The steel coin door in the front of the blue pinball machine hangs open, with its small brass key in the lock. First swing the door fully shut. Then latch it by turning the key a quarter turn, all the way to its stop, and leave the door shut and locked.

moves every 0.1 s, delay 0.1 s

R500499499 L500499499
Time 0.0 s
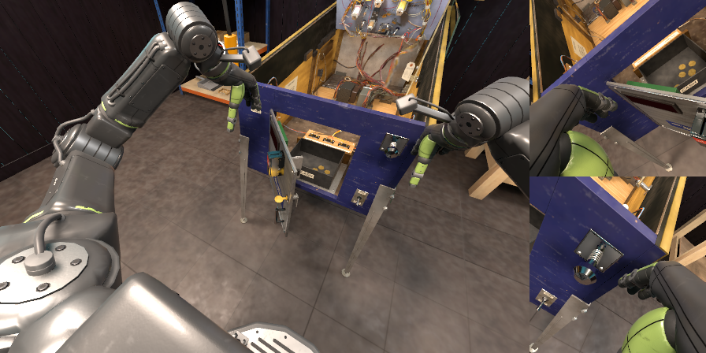C547 R588587344500600500550500586096t515488623i521606624m504606625r487607622l472604602e609569260 L488573375501600500450500413096t515512623i521394624m504394625r487393622l472396602e416568332

Le497496499
Le491488497
Le491484497
Le490485496
Le491485496
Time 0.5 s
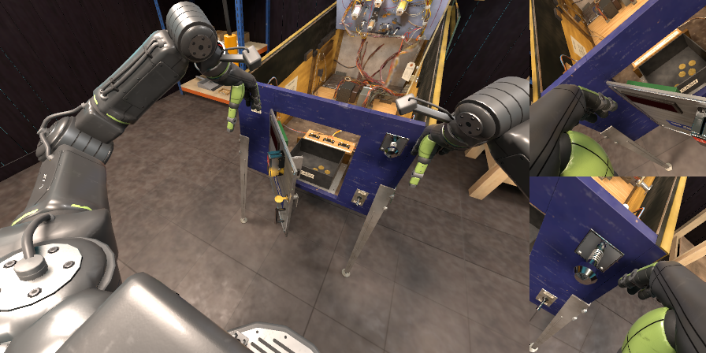C547 R588587344500600500550500586096t515488623i521606624m504606625r487607622l472604602e609569260 L488573376500600500450500413096t515512623i521394624m504394625r487393622l472396602e414564331

L500499498e492485496
L500500498500500499500t500494501i500506501m500507500r500507500l500505503e493488496
L500503497502502496500t500489501i500512501m500512500r500512500l500509505e489495492
L500507495503504493500t500488501i500514501m500512500r500512500l500509504
L500511493505506491500t500487500i500512500m500512500r500512500l501510504
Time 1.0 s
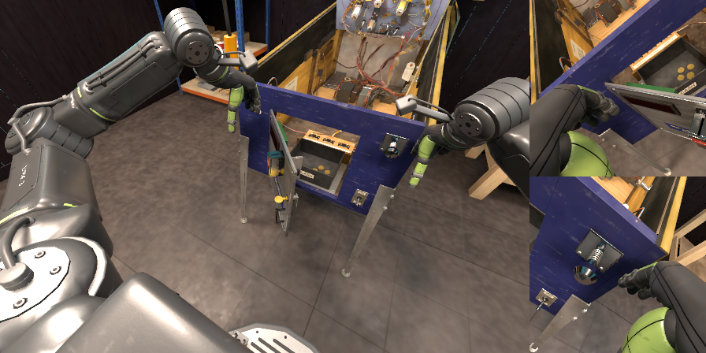C547 R588587344500600500550500586096t515488623i521606624m504606625r487607622l472604602e609569260 L488574375504600502449504414086t515504624i521404626m504403625r488402622l472402606e408558328

L501514491507508489500t500488500i500511500m500512500r500512500l501508503
L501519489508509486500t500488500i500511500m500512500r500512500l500516502
L501522487508510485500t500487500i500511500m500512500r500512500l500514501
L500523487509510484500t500489500i500511500m500512500r500512500l500510500
L500522489509510484500t500491500i500505500m500505500r500505500
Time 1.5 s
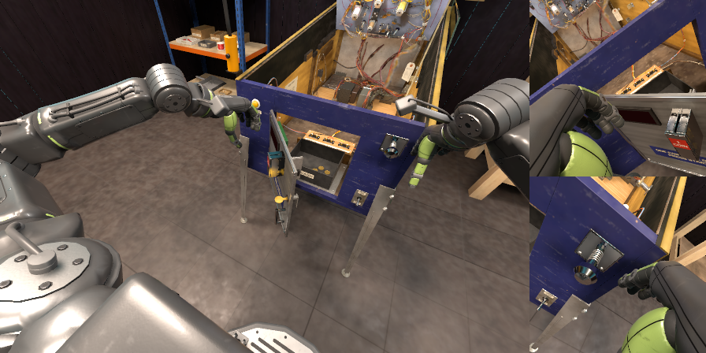C547 R588587344500600500550500586096t515488623i521606624m504606625r487607622l472604602e609569260 L489585371528595513439528426049t515485624i521422626m504421625r488421622l473422610e394558314

L500522489509509484500t500498500i500504500m500505500r500505500l500503500
L500519489509509484500t500498500i500502500
L500518489509509484500t500494499i500506499m500503499
L500517489509508483500t499500500i500501500m500501500
L501516489509507483500t499500500
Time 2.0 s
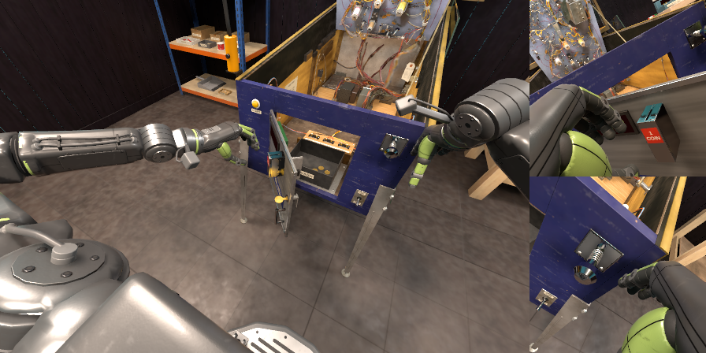C546 R588588344500600500550500586096t515488623i521606624m504606625r487607622l472604602e609569260 L489597365557579520440557445034t515477624i521429625m504428625r488427622l472425610e386552303

L501516489510507483500t500502500
L502518488510507483500
L503519488510506483500
L503520487510506484500
L503521487511506484500
